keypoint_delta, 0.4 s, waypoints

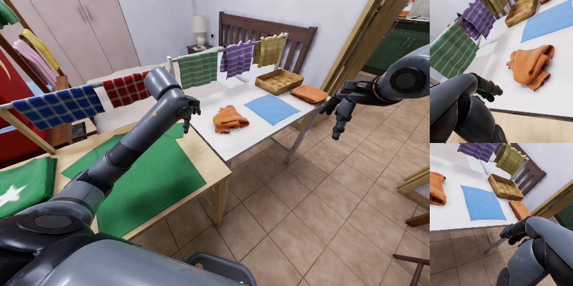R 353 284 352, 2 100 1, 26 -1 97, 96, tips 17 -13 122, 29 106 123, 6 107 125, -18 107 121. L -94 372 471, -1 100 2, -25 1 -97, 96, tips 17 13 122, 29 -106 123, 6 -107 125, -18 -107 121. Base. Head 15 47. Camera 1305, 0 73 68, 100 0 0

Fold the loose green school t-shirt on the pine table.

R500500500500500500500500500t500500500 L500500500 B519502639
